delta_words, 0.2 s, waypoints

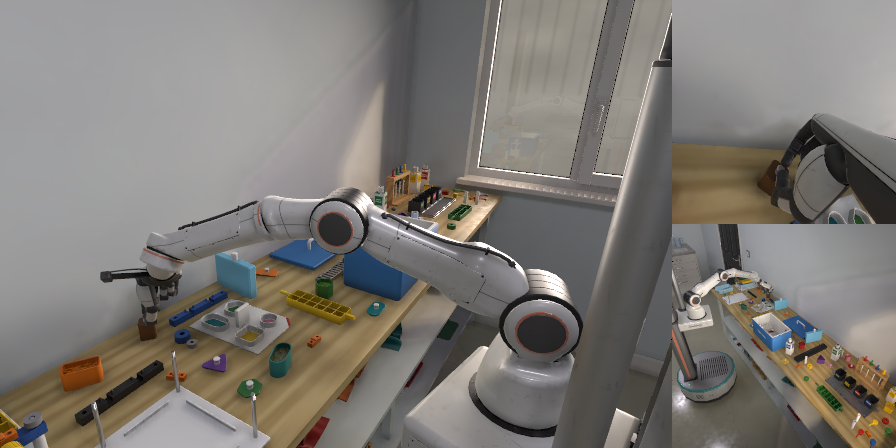R -476 613 924, -14 99 3, -47 -9 88, 0, tips 25 51 154, 26 79 156, 10 64 90, -15 61 79, -32 59 72. Base. Camera 666, 1 35 94, 100 -2 0

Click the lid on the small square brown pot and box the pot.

R right 1 up 3 tipright 1t501512496i502488494m500500500r501500500l501500500 B500500500
